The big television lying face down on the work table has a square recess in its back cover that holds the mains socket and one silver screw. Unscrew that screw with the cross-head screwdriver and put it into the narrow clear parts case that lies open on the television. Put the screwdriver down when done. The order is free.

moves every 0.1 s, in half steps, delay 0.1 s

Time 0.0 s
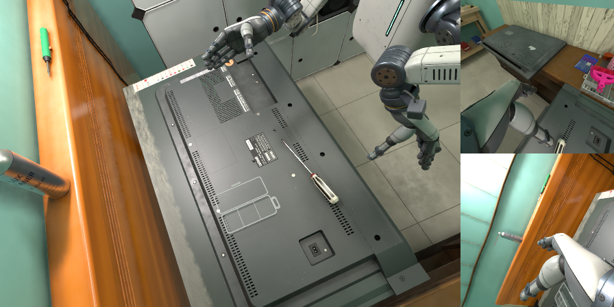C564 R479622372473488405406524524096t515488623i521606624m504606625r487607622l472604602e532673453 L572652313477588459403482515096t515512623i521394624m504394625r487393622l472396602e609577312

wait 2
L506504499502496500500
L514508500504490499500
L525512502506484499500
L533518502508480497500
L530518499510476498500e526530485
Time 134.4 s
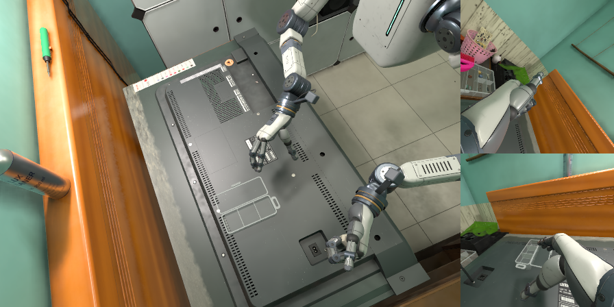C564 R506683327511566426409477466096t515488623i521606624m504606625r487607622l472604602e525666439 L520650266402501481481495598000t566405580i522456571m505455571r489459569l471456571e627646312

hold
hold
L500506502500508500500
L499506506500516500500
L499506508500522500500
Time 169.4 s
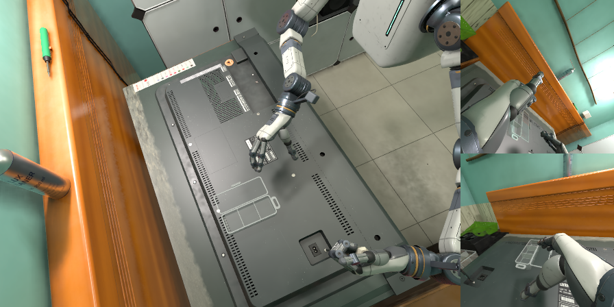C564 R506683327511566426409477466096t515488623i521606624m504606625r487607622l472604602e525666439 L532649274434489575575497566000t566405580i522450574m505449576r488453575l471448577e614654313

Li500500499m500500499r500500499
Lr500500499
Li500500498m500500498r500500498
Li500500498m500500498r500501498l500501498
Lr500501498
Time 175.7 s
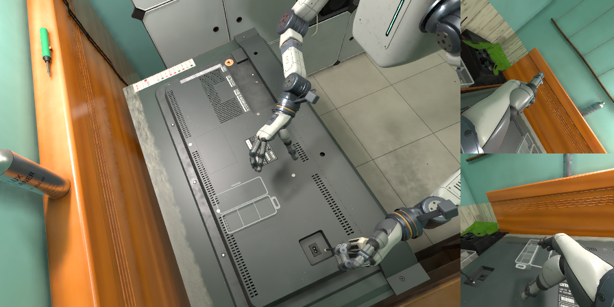C564 R506683327511566426409477466096t515488623i521606624m504606625r487607622l472604602e525666439 L530649271406490533533498594000t566406580i522442588m505440593r488445588l469448576e632659325

L509508505506556497500l500503497
L509508505506548497500t496497499l500503497e447484462
L509508505508540497500t495496499l500504497e446488469
L507508503507532495500t495496499l500504497e456480471
L506510501505524495500t495497499l500505496e469478475
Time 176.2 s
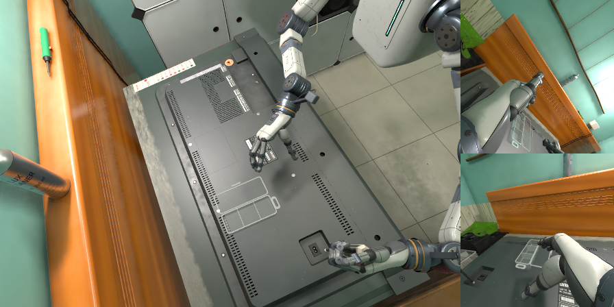C564 R505683327511566426409477466096t515488623i521606624m504606625r487607622l472604602e525666439 L532649274428489569569499572000t566405580i522442588m505440593r488445588l469448576e619656316

L504510501503514495500l499504496e483488487
Lt494497499l498503496e495496497
Lt497499500l496501497
Ll496501497
Lt502501501i500505490m500507489r500506489l498498499
Ll499497500
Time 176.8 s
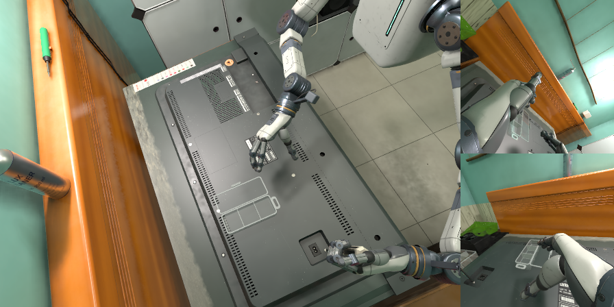C564 R506683327511566426409477466096t515488623i521606624m504606625r487607622l472604602e525666439 L532649274434489575575497566000t562403579i522442588m505440592r488445587l471452575e615653313

Lt502501500i500506489m500507488r500506489
Li500506489m500506487r500505488l500499499
Li500503495m500503494r500499500l500500499
Li500500499m500499500r500500499
Li500500499m500500499r500500499l500501499
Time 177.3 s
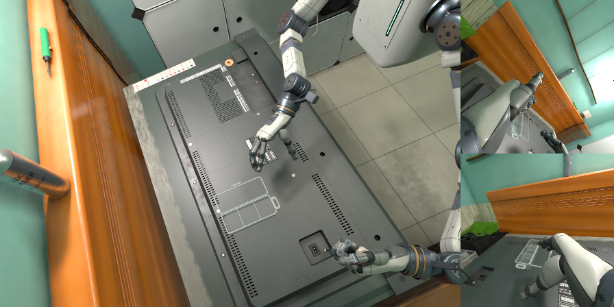C564 R505683327511566426409477466096t515488623i521606624m504606625r487607622l472604602e525666439 L532649274434489575575497566000t565405580i522450574m505450575r488452575l471450576e615653312

Lm500500499r500500499
Lm500500498r500500498l500501498
Lm500500498l500501498
Li500501497m500501497r500501497
hold
hold
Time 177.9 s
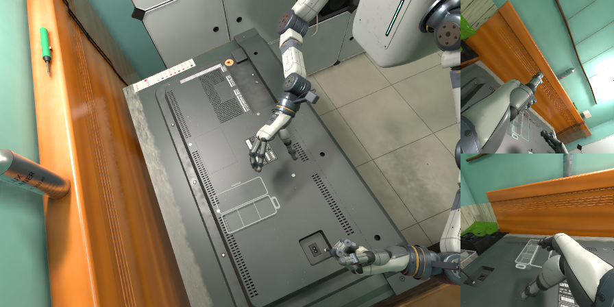C564 R505683327511566426409477466096t515488623i521606624m504606625r487607622l472604602e525666439 L532649274434489575575497566000t565405580i522450574m505450575r488453575l471451576e615653312

L498510498502486498500m500501497
L496510499500470498500
L496512499500456498500r500501497l500501498
L495514497500446498500i500501497m500500497
L497514494500440498500
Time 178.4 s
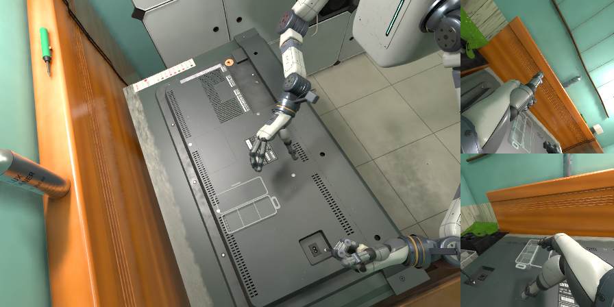C564 R506683327511566426409477466096t515488623i521606624m504606625r487607622l472604602e525666439 L531649273418490556556496583000t566405580i522451573m505452574r488454574l471452575e626659321

L497514494500438500500m500500497
L499512492500440502500i500500497m500500497r500501497l500501498
L501510494498442502500i500500497m500500497
L501508494498442502500m500500497e516474487
L501508494498440502500m500500496r500500497l500501499e486510500
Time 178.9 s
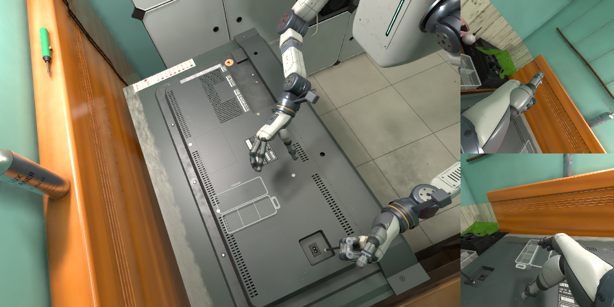C564 R506683327511566426409477466096t515488623i521606624m504606625r487607622l472604602e525666439 L529649270401490505506496600000t566405580i522453572m505453573r488456572l471454574e636655324

L502510489498428502500i500500497r500500497e445568532
L502510487498414500500l500501499e398604554
L500512490500408500500m500500496r500500497l500500498e362598558
L500510490498406500500i500500496l500500498
L501510492498408500500r500500497
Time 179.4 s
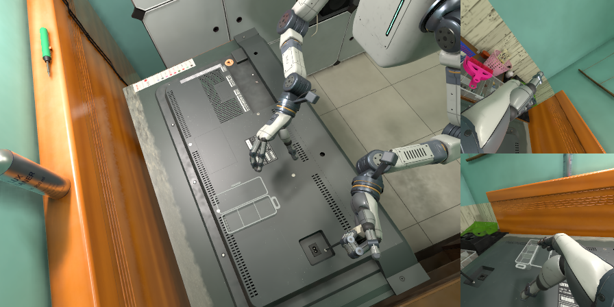C564 R506683327511566426409477466096t515488623i521606624m504606625r487607622l472604602e525666439 L531650265422489438438496578000t566405579i522454572m505455572r488457571l471455573e608674334

L503510495498414500500l500501499
L504508497498420500500m500499496r500500497
L504508497496430503500l500500499
L504508497496444503500i501500496l500500498
L506508497498458500500m500499496r500500497
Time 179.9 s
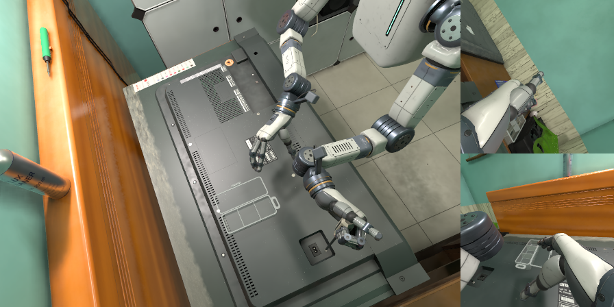C564 R506683327511566426409477466096t515488623i521606624m504606625r487607622l472604602e525666439 L534650262481490402402496519000t567405579i522455571m505455571r489458570l471456572e574670339

L504508497498474502500
L502508500498488502500
Lm500499496
hold
hold
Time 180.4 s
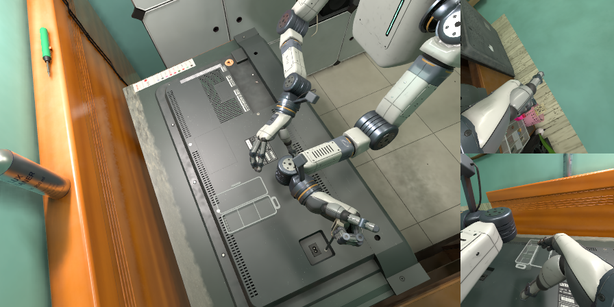C564 R506683327511566426409477466096t515488623i521606624m504606625r487607622l472604602e525666439 L535650262496490401400497504000t567406579i522455571m505456571r489458570l471456571e569667339

Li500498500m500498500r500499501l500499500
Li500496507m500495509r500495509l500497502
Li500490512m500489517r499488513l499494504
Li500487514m500488517r499490512
Lt497499500i500490510m500492511r499494508l499496501
Lt497498500m500494506r499496505l499497500
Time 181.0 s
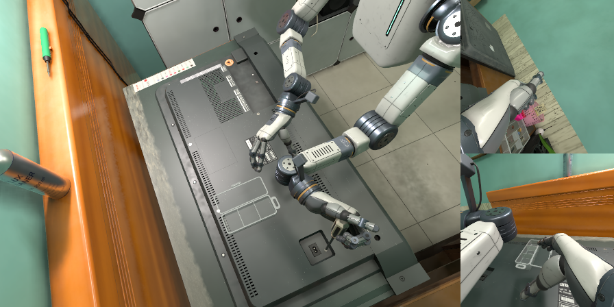C564 R506683327511566426409477466096t515488623i521606624m504606625r487607622l472604602e525666439 L535650262497490401400496504000t566405580i522443587m505444591r488447585l471450576e569667339

Lt497498500
Lm500498501l500498500
Lt497499500
hold
Lt497499500l500501500
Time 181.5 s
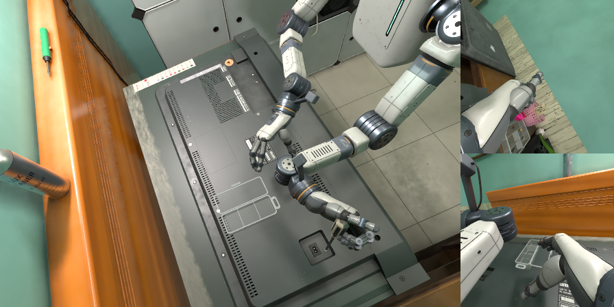C564 R506683327511566426409477466096t515488623i521606624m504606625r487607622l472604602e525666439 L535651262497490401400496503000t564404579i522441588m505441593r487445587l470447576e568666339

L502506498
Ll500501499
L502506498498508500500l500501499e517508495
L500506500498518500500e534518496
L500508500500526500500t499499501
L498508498500534498500l500501499
L498508500500542498500
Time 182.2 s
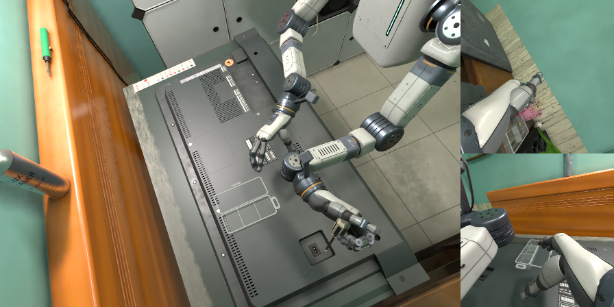C564 R506683327511566426409477466096t515488623i521606624m504606625r487607622l472604602e525666439 L534650262482490402402495518000t565405580i522441588m505441593r487444587l470448576e578671339

L496510503500550500500t498499500
L496512503500556500500t499500500
L496512503500562500500l500502499e615510482
L499510504500566502500t497499500e625494472
L499508504500568502500t497498499
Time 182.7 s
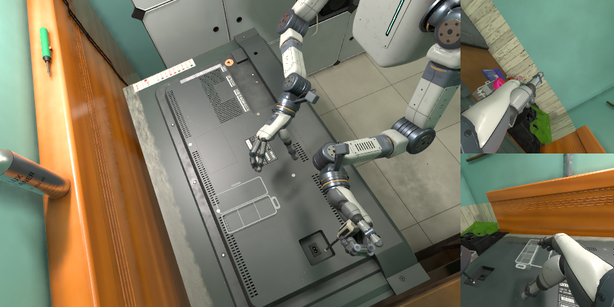C564 R506683327511566426409477466096t515488623i521606624m504606625r487607622l472604602e525666439 L531650264437490423423496563000t566405580i522441588m505441593r487444587l470449576e604675336

L497508507500572500500t497498499
L497508509500572500500
L500506510502574502500
L502506510504576499500l500501497
L502508510506574499500l500501497
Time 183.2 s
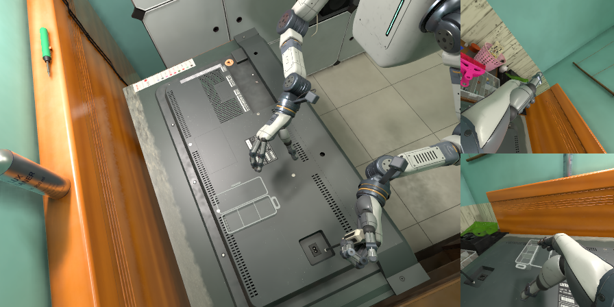C564 R506683327511566426409477466096t515488623i521606624m504606625r487607622l472604602e525666439 L529650267403489477478497597000t564404579i522441588m505441593r487444587l470449577e632660327

L504508510506572499500l500501497
L506510509506568497500
L507508505506566497500l500501497
L507508505504560499500
L509508505504556499500
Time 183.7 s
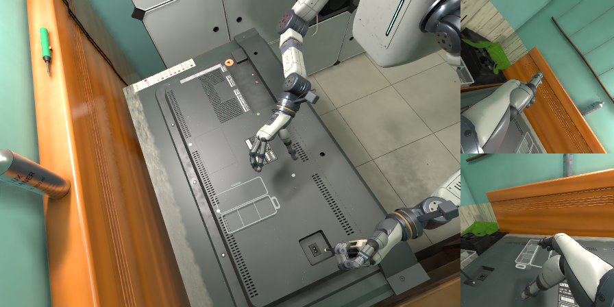C564 R505683327511566426409477466096t515488623i521606624m504606625r487607622l472604602e525666439 L530649272408490539539497592000t564404579i522441588m505441593r487444587l469449577e629659323

L509506505504550497500l500502496e450484460
L509508503504544497500l500502496e447484464
L507508503503536495500l500502496e452480468
L507508503503528495500l500503496
L504508501503518495500l500503496
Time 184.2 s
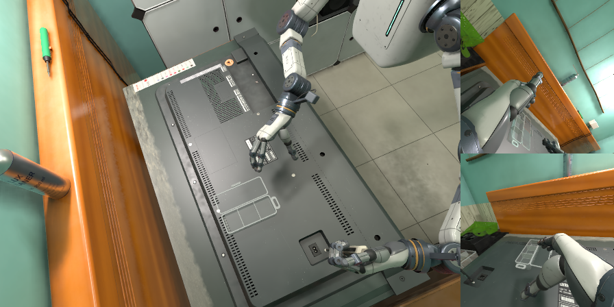C564 R505683327511566426409477466096t515488623i521606624m504606625r487607622l472604602e525666439 L532649274430490571572498570000t564404579i522441588m505441593r487444587l469448576e616654314

Lt498499501l500503496
Ll499504496
Ll499504497
Ll498504497
Lt499499500i500506490m500506488r501506489l499501499
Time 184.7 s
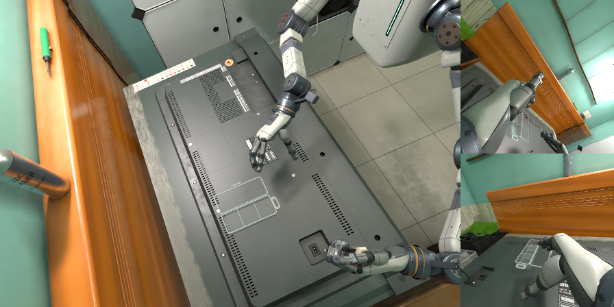C564 R506683327511566426409477466096t515488623i521606624m504606625r487607622l472604602e525666439 L532649274434489574575498566000t565405580i522441588m505441593r487444587l471449576e615653313

hold
Lt499499499i500506489m500506488r500506489l499500499
Li500505489m500506488r500505488l500500499
Li500504493m500504492r499500500
Li501500500m500499500r500500499
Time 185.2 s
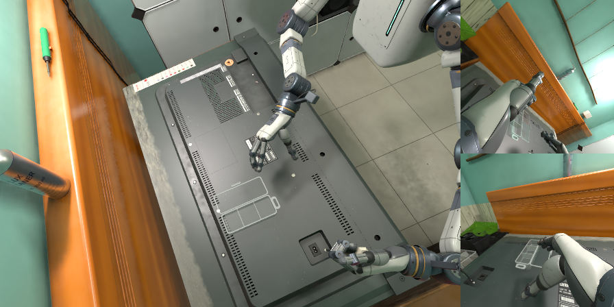C564 R505683327511566426409477466096t515488623i521606624m504606625r487607622l472604602e525666439 L532649274434490575575498566000t566405580i522450573m505450575r488452575l470448576e615653313

Li500500499m500500499r500500499
Li500500499m500500499r500500499
Lr500501498l500501498
Li500500498m500500498
L502508500
Li500501497m500501497r500501497
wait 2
L500510500502486498500m500501497
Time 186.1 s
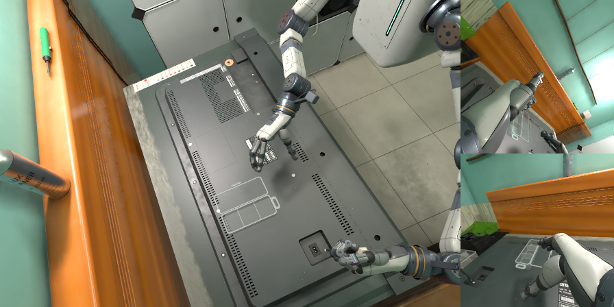C564 R506683327511566426409477466096t515488623i521606624m504606625r487607622l472604602e525666439 L532649274434489575575497566000t566405579i522450573m505450574r488452576l470448576e615653313

L498510498502470498500
L496512499502456498500
L493514497500446498500i500500497
L497514496500440498500
L499514494502440498500m500500497
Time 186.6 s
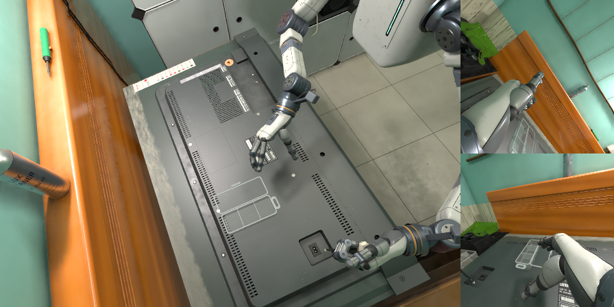C564 R506683327511566426409477466096t515488623i521606624m504606625r487607622l472604602e525666439 L530649272410490542542497591000t566405579i522450572m505451574r488452576l470449575e628660324

L499512492500438500500i500500497r500501497
L499510494498440502500m500500497l500501499
L501508494499444504500i500500497e516474485
L501508494498444502500m500500497e484514501
L501510492500430502500e445570532
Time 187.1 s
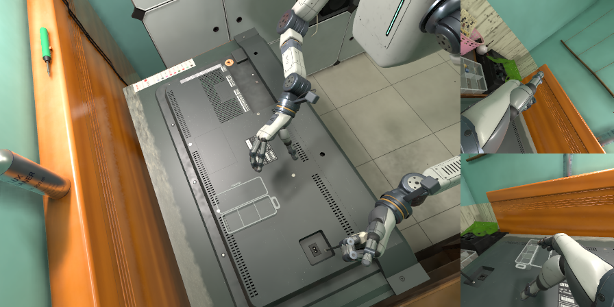C564 R506683327511566426409477466096t515488623i521606624m504606625r487607622l472604602e525666439 L529649269401489494495497600000t566405579i522451572m505451573r488453575l470449575e636654323

L500512490500414502500e398602554
L498512490500410502500e362596558
L496510490500408502500e337572555
L499510492498410502500l500501499e335538545
L501510496498416502500r500501497e347506530
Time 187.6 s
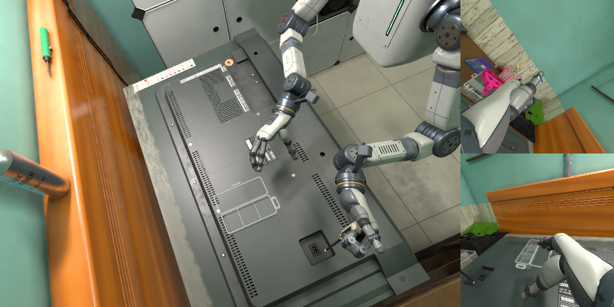C564 R506683327511566426409477466096t515488623i521606624m504606625r487607622l472604602e525666439 L532650263441490420420496559000t567405579i522450572m505451573r488453574l470450575e599675336

L503508495498426502500m500500497
L503508495496434503500l501501499
L504508497496446503500
L504508497498460502500
L504506497498476502500l500501499
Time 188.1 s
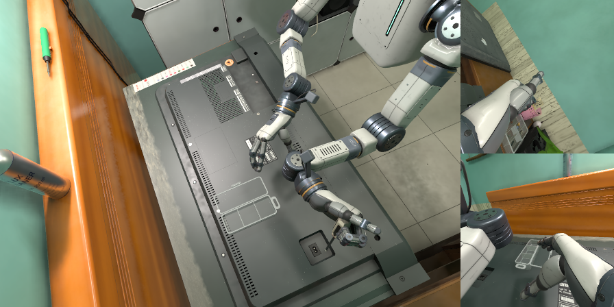C564 R506683327511566426409477466096t515488623i521606624m504606625r487607622l472604602e525666439 L535650262492490401400496508000t567406579i522451572m505451573r488454574l471451574e571668338

hold
hold
Ll500501499
L500508498i500500501m500500501r500500501l500500499
Li500497508m500498507r500497506l500499501
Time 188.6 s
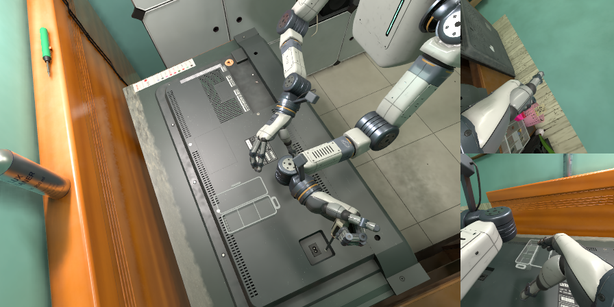C564 R506683327511566426409477466096t515488623i521606624m504606625r487607622l472604602e525666439 L535650262497490401400496504000t567405579i522451572m505451573r488454574l471451574e569666338

Li500494512m500493515r500495509l500498502
Li500492513m500490517r500492511l500498502
Lt497499500i500493509r500493508
Li500497504m500495505l499499500
Lt497499501i500499501
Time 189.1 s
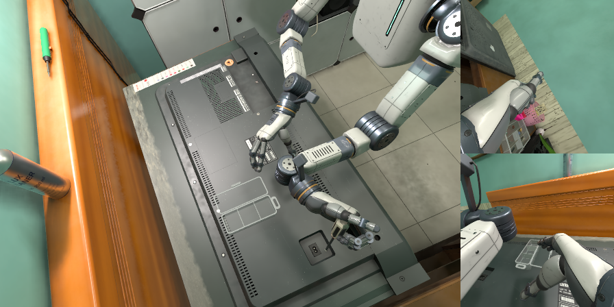C564 R506683327511566426409477466096t515488623i521606624m504606625r487607622l472604602e525666439 L535650262497490401400495504000t565405579i522442588m505441592r488445587l471449576e569666338

hold
hold
L500506500498508498500
L498506500498520498500t498498500
L498508500500530500500
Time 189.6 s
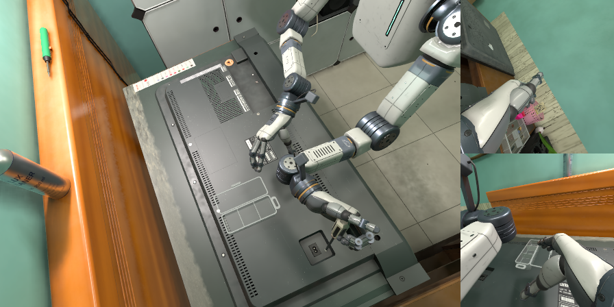C564 R505683327511566426409477466096t515488623i521606624m504606625r487607622l472604602e525666439 L534650262492490401400496508000t565405580i522442588m505440592r488444588l470448576e570667338

L498508498500536500500
L498510498500544500500e580530494
L498512500498550500500e596526490
L498512502498556498500t497499499l501501499
L496512503500562500500
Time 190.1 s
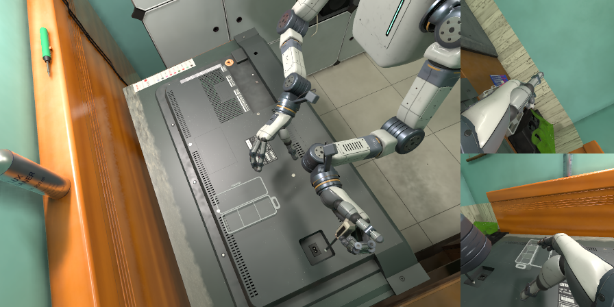C564 R506683327511566426409477466096t515488623i521606624m504606625r487607622l472604602e525666439 L532650263450491414414496551000t565404580i522442588m505440592r488444588l470448576e593675337

L497512505500566500500
L497510507498568500500t498499499
L499508506500572502500
L499508508502574502500t497499500l499502498
L500506510502574500500t497499500
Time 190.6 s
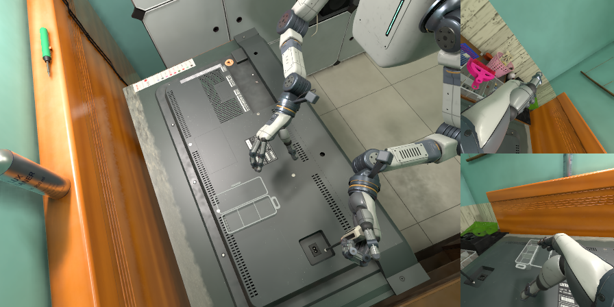C564 R506683327511566426409477466096t515488623i521606624m504606625r487607622l472604602e525666439 L530650266409490461461496592000t563404579i522442588m505440592r488444588l471449577e625667329

L500504510502574500500t499499500
L503504508502572500500
L505506507504572499500l499501497
L507508507506568497500t498499500
L507508507504564497500t499499501l500502497
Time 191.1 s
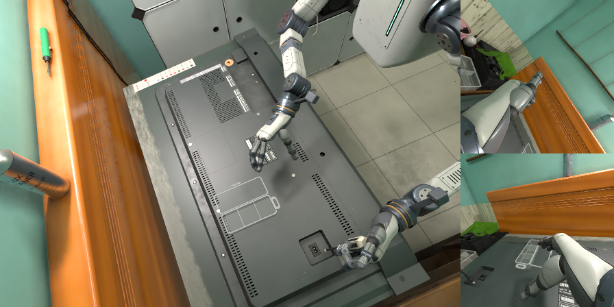C564 R506683327511566426409477466096t515488623i521606624m504606625r487607622l472604602e525666439 L529649270402489519519497598000t564404579i522442588m505440592r488444588l469448577e634659326

L507508507504560497500l501502497e458494469
L507508505506556497500t498499501l501502496e453486461
L507508503506548497500t498500500l500501496e447486462
L509508503504544497500t497499500l500501496e443486465
L507508503504536497500l500502496e452480470
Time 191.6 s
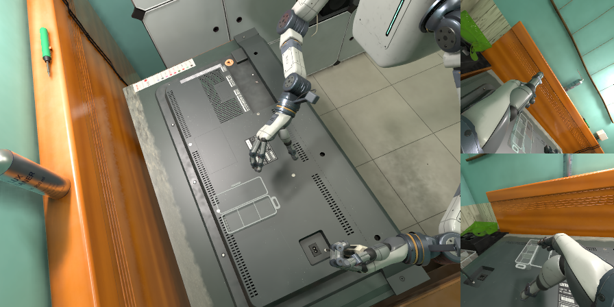C564 R505683327511566426409477466096t515488623i521606624m504606625r487607622l472604602e525666439 L531649274426489566567497574000t564405580i522442588m505440592r488444588l469449577e620656316

L506506501502526498500t498499500l500502496
L506506501502514498500l500502496
L504506501501506496500l499502496
Lt498499499l499503496
Ll499503495
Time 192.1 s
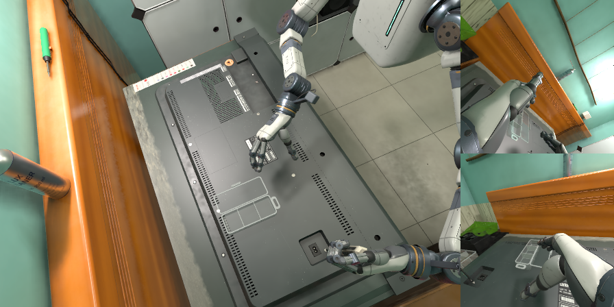C564 R506683327511566426409477466096t515488623i521606624m504606625r487607622l472604602e525666439 L532649274434489574575498566000t564404580i522442588m505440592r488444588l469448576e615653313

Lt500499500i500505490m500507489r500506489l501502498
Lt501500500l501501500
Li500505489m500507488r500506489l501500500
L502508500i500505489m500506487r500505488l501500500
Li500503495m500503494r500500501
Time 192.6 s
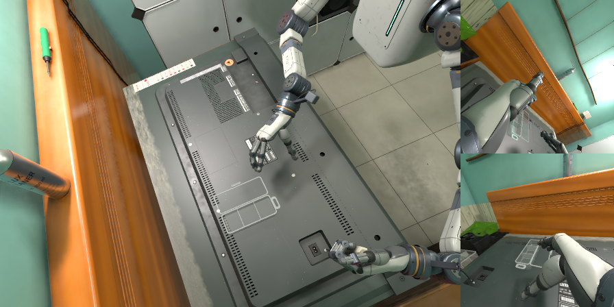C564 R505683327511566426409477466096t515488623i521606624m504606625r487607622l472604602e525666439 L532649274434489574575497566000t565405580i522449574m505449577r488451575l470448577e615653313

Li501500500m500499500r500500499l500501499
Li500500499m500500499r500500499
Li500500499m500500499r500500499l500501498
Li500500498m500500498r500501498
Lm500500498l500501498
hold
Li500501497m500501497r500501497
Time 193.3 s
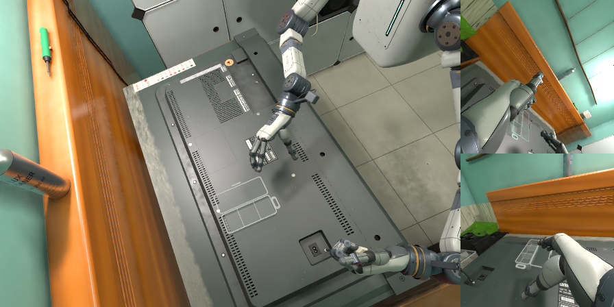C564 R506683327511566426409477466096t515488623i521606624m504606625r487607622l472604602e525666439 L532649274434489575575497566000t565405579i523449573m505450575r488451576l470449576e615653313

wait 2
L496508501500486498500m500501497
L492510501499470496500
L490512502497454494500
L486514500497442494500
L487514498497440496500
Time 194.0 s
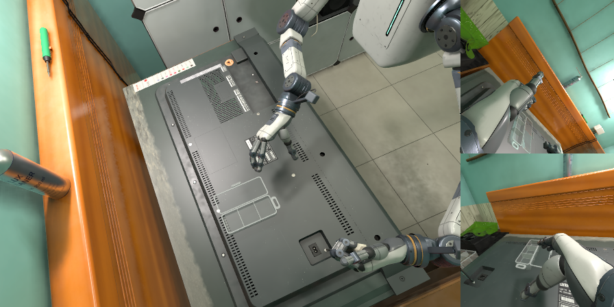C564 R506683327511566426409477466096t515488623i521606624m504606625r487607622l472604602e525666439 L529649274417491555555497583000t566405579i523450573m505451574r488452575l471450576e626659321

L491512495498446498500m500500497
L491512493500448498500i500500497r500501497
L490510492498450498500m500500496l500501499
L492508491496450501500i500500497e512446465
L492508489498450500500i500500497m500500496r500500497l500501499e488478476
